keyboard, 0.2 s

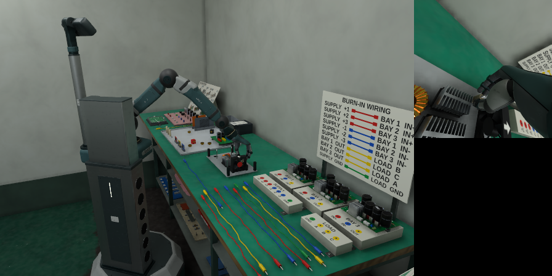R 179 668 1574, 1 99 -10, 100 0 7, 18, tips 15 31 125, 21 63 126, 4 63 125. Base. Camera 1527, -1 33 94, 100 3 0

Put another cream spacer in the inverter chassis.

> a3 r14 w2 z6 thumb 0 -2 0 index 0 2 0 middle 0 2 0
